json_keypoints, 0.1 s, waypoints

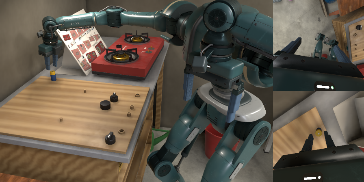R 534 -572 91, 9 -13 -99, -81 -58 1, 38. L 315 272 269, 0 0 -100, 22 -98 0, 110. Base. Camera 699 643 586, -41 -78 -48, -89 46 0
{"right": {"points": [523.0, -556.3, 209.8, 556.9, -555.3, 91.1, 510.1, -588.8, 91.5]}, "left": {"points": [315.4, 272.4, 388.8, 329.3, 208.6, 269.0, 301.3, 335.5, 268.6]}, "base": [0.0, 0.0, 0.000]}

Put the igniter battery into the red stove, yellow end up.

{"right": {"points": [523.0, -556.3, 209.7, 556.8, -555.3, 91.1, 510.1, -588.8, 91.4]}, "left": {"points": [315.3, 272.2, 388.3, 329.0, 208.5, 268.4, 301.3, 335.6, 268.3]}}
